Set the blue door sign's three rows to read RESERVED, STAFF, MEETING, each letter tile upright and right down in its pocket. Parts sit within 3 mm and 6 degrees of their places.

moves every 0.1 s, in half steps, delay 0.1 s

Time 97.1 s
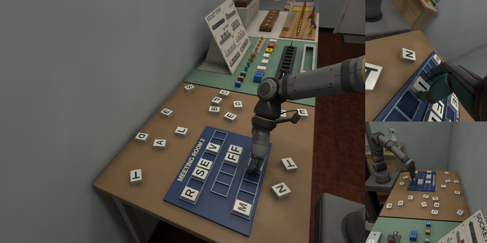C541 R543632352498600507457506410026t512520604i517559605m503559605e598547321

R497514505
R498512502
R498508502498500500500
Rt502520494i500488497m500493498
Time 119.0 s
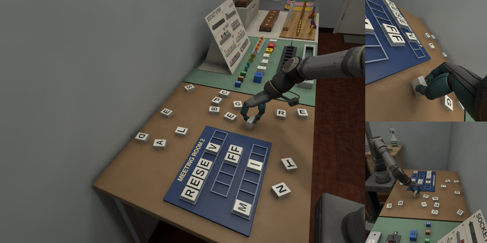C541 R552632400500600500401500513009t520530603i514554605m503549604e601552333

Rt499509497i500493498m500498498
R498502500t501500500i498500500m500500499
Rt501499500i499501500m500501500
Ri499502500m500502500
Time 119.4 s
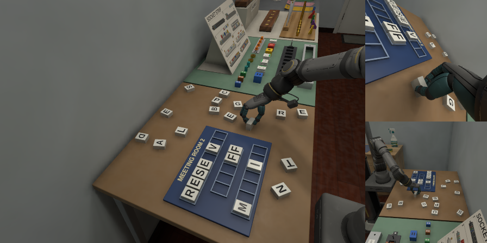C541 R552633400500600500401500513012t520527604i513555605m503550604e601552334

Rt500499499m500502499
Rt499494500i499505500m500505500
Rt495493500i502504500m500506501
Rt494494501i502502500
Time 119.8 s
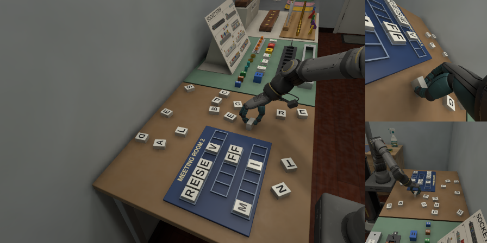C541 R552633400500600500401500513019t520524604i513559605m503554604e601552334

Ri503499500m501504501
Rt497499500i503498500
R500500500500498500500t498500500
R500498500
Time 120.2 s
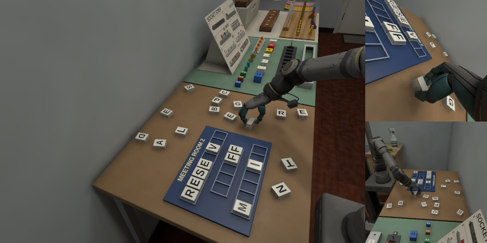C541 R552633400500600500401500513026t514520604i516559605m504558605e601552334

Ri501500500
hold
hold
hold
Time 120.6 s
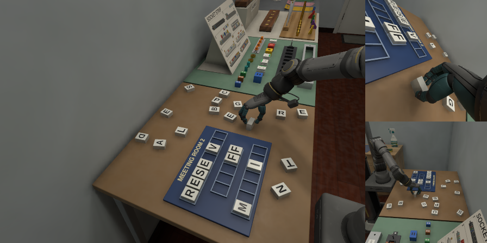C541 R552633400500600500401500512026t513520604i518559605m504559605e601552334

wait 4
R498492498t500494500i500506500m500506500
R498482498t500489500i500511500m500511500
R500468500
R500458500
R500458502
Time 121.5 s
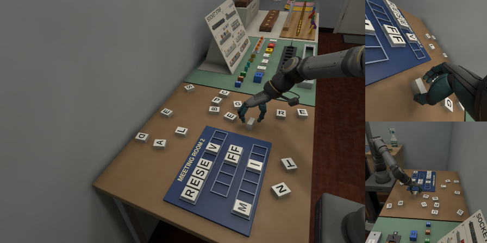C541 R552630400500600500401500512043t513512604i518567605m504567605e601551333

R498466500
R500478502
R500488500
R500494500
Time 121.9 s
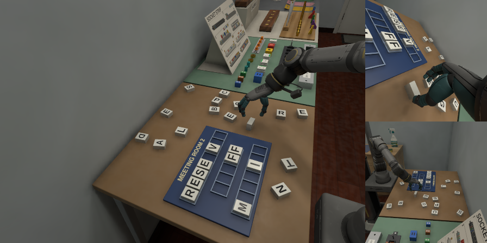C541 R552624400500600500401500512048t513509604i518569605m504569605e602550331

hold
hold
hold
R492500513504508499500
R485502533508518499500t500498500i500503500m500502500
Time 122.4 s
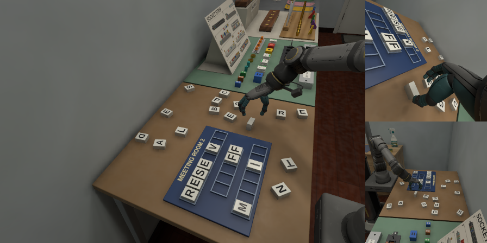C541 R552623400500600500401500512048t513509604i518569605m504569605e602550330

R471502569515542496500t500496500i500504500m500504500
R462504603523564492500
R465506623530584485500
R475508623531592481500
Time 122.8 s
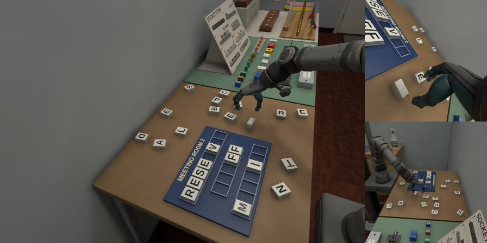C541 R548624411504600507406501533054t513506604i518573605m504573605e599552332

R490506603531594477500
R505504580528594473500
R517502546526594470500
R525500516523596464500
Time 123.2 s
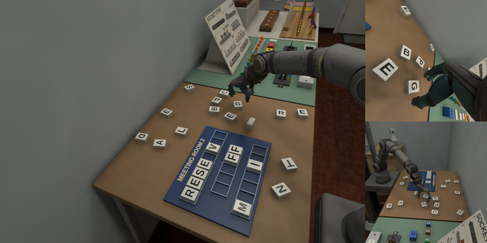C541 R547626430524596515438503579055t513505604i518573605m504573605e583557335

R527498479516596461500
R524500448512598460500
R516502410504596459500
R504504386498594460500
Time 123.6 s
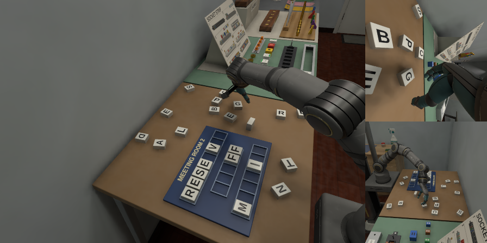C541 R552626428550587502493502600055t513505604i518573605m504573605e563569331

R492504376493584467500
R486506385492570473500
R484504413493548481500
R490504447494528489500
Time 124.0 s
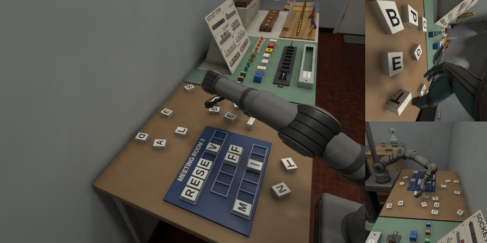C541 R552626407560575471543500590055t513505604i518573605m504573605e555580329

R496518476
R501534492
R502542498498502498500
R500540500
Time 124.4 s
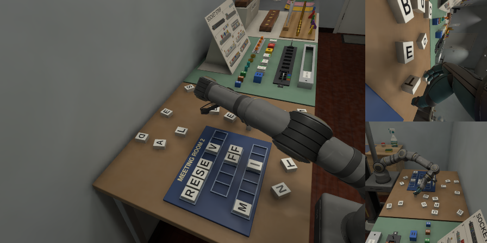C541 R550629400559571462554500584055t513505604i518573605m504573605e553583330

R500530500
R500520500t500504500i500497500m500497500
Rt500509500i500492500m500492500
Rt500513500i500488500m500488500
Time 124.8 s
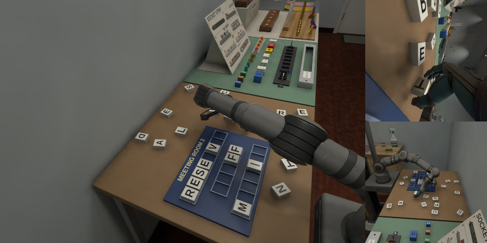C541 R550635400560570462554500584054t513506604i518573605m504573605e552586330

Rt500511500i500488500m500488500
Rt500508499i500495499m500498499
Rt501521495i499489497m500496498
Rt503534488i499481494m500492496
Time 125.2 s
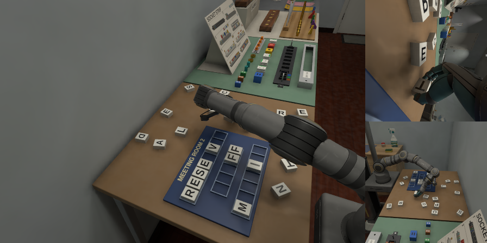C541 R550635400560570462554500584036t513514605i518563606m504563606e552586330

Rt503534488i499479494m500489497
Rt504534487i500476493m500487497
hold
hold
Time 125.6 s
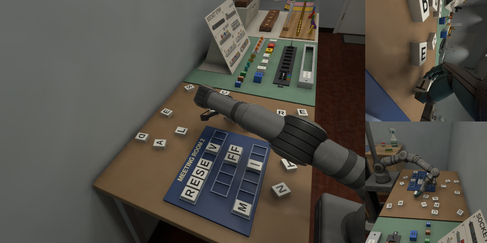C541 R550635400560571462554500584034t513517604i518563605m503564605e552586330

Rt503532488i498477493
Rt503530489i498479494
Rt503528490i499480495m500489497
Rt502527491i500481495m501490497
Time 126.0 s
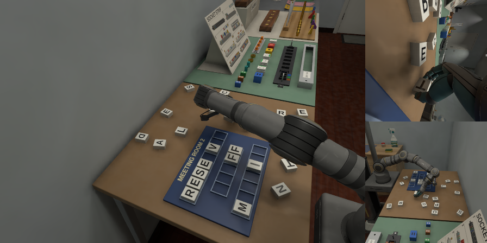C541 R550635400560571462554500584034t513517604i517563605m503564605e552586330

Rt502526492i500482496
R500498502
R500488502t502525493i499483496m500491498
R502474502500500502500
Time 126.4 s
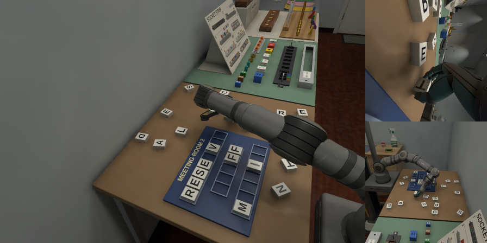C541 R550635400560571462554500584034t513517604i518563605m504564605e552586330

R507460509503496506500
R514454522508492515500
R528460546519482531500
R539470565529474552500t502526492e540412461
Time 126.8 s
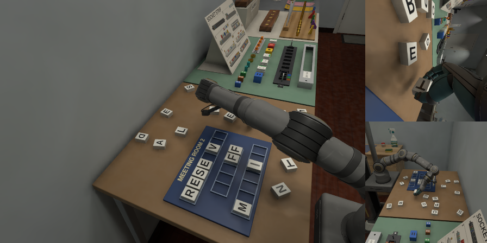C541 R551630402558573464552500585034t513516604i517563605m504564605e553582329

R539480569533468568500
R532488560533466578500
R518494538531466582500t502527491i500482495m500490497
R508498515528468585500i500481495
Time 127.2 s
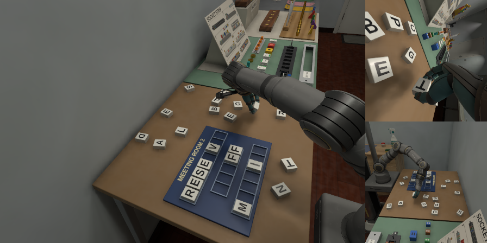C541 R557626414531594487537501593034t513516604i517563605m504564605e563565323

R498500488524470585500
R494502473517474584500
R493500469512482565500
R496498472509488545500
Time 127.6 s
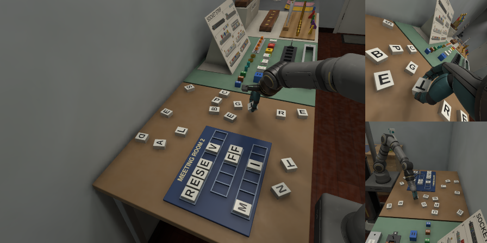C541 R556627414480598502518501598034t513517604i518563605m504564605e584550318

R494498477505492530500
R497500478502494526500
R497500478502494524500
R499500478502494524500
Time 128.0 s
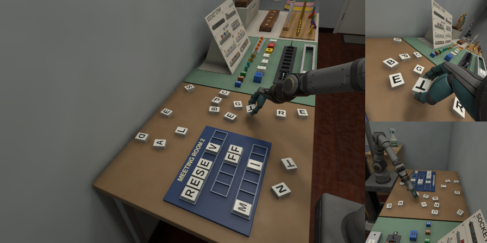C541 R554627409457590505511500599034t513517604i518563605m504564605e596547317

R499500478502494524500
R498504474502494528500
R497506470503494530500
R499508468503494532500
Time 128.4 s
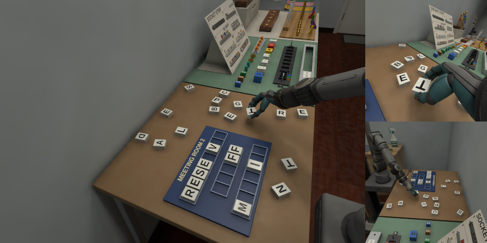C541 R553627405444583504508501600034t513517604i518563605m504564605e602546316

R498506474504496526500
R499506482503498520500
R501516492
R501532496
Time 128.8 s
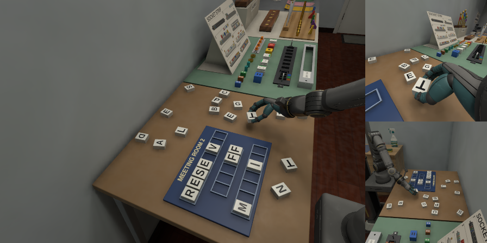C541 R553627400431572504505500600034t513517604i518563605m504564605e603545314

R500540500
R498540500
R498530500
R500522500
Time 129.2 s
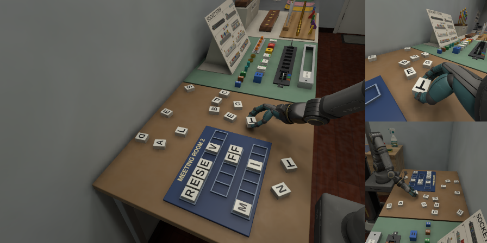C541 R553633399429571504505500600034t513517604i518563605m504564605e601546319

R500512500
Rt502523494i499484497m500491498
Rt501510498i499493499m500496499
R498502502t500499500i500501500m500501500
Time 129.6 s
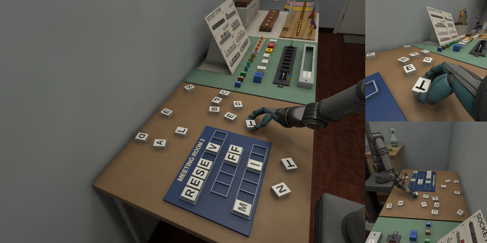C541 R553636399429571504505500600034t513516604i518563605m504563605e600547321

hold
Rt500499500i501502500m500503500
R498502500t500499500i500502500
Rt500496500i500505500m500506501
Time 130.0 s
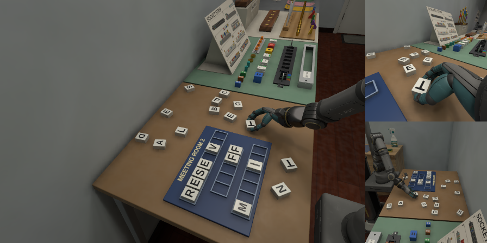C541 R553636399429571504505499600038t513513604i518564605m504564605e600547321

Rt500493500i500506500m499509501
Rt500495500i500504500m499510501
Rt500498500m499509500
Rm499507500
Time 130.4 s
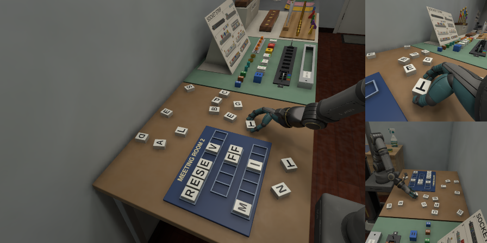C541 R553636399429571504505499600049t513508604i518570605m504570605e600547321

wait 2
Rm498502501
hold
Rm498501501
Rm499500501
hold
Rt500499500i499501500
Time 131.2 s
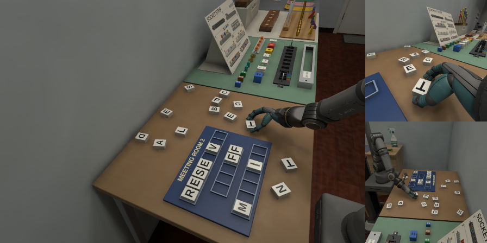C541 R553636399429571504505499600051t513508604i518570605m504574605e600547321

R500496500
R500488500
R500474500
R498462502m500498499
R498458502m501497499
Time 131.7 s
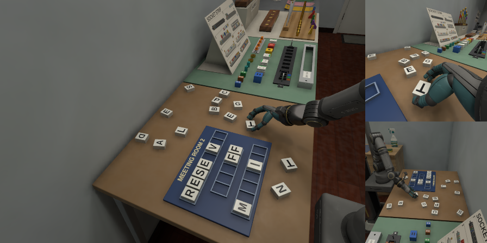C541 R553633399429571504505500600053t513507604i517571605m503575606e601547319

R498458502
R498464500499500494500
R496470503498498488500m500499500
R497478505497498482500
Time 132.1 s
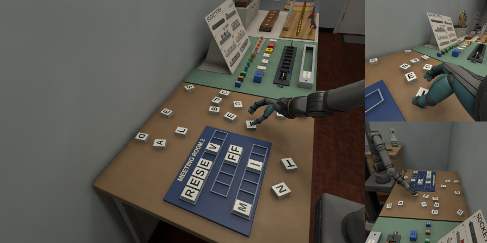C541 R553626399431572504505500600051t513507604i517571605m504572605e603545314

R497484507499500478500
R497488507498500476500
R497488505500500476500
R497488507500500476500
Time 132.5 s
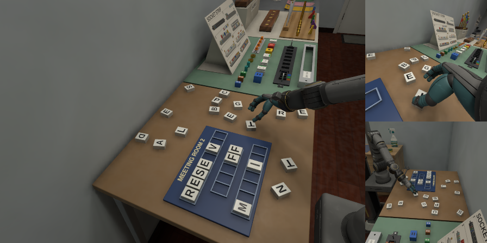C541 R552624400441581502504501600051t513507604i517571605m503571605e604545311

R497488507500500476500
R499490504498500474500
R502490502497500468500
R506490501498500462500
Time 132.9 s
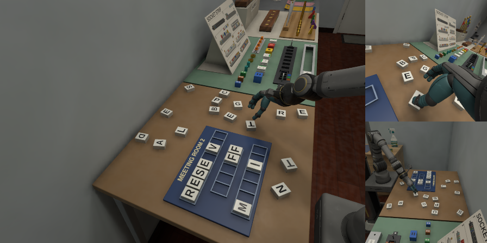C541 R552622401454589501504501600051t513507604i517571605m503571605e604545311

R508490501499502458500
R510490500499502458500
R512494496499502454500
R511500492498500452500
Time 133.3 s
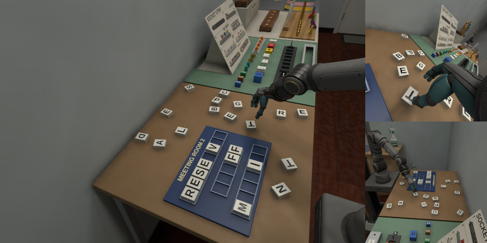C541 R555621401477597501505500600051t513507604i517571605m503571605e603545311

R509502493500500460500
R505502495500500474500
hold
hold
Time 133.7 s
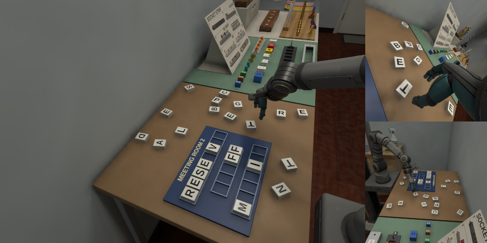C541 R557621399499600500505500600051t513507604i517571605m503571605e600545313

R500502500
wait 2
R499502504500496500500
R496502511500492500500t500503500i500497500m500497500
R492506524500478500500t500504500m500499500
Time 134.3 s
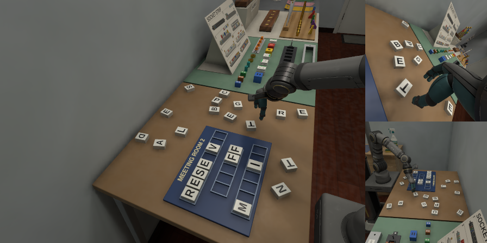C541 R557621399500600500504500600051t513507604i517571605m503571605e600545313

R485512533500464500500t501516498i500490499m500495499
R480516538498450500500t500502500i500499500m500499500
R477516536500440500500t500512498i500492499m500494499
R474516528500430500500t499495501i500503501m500499501
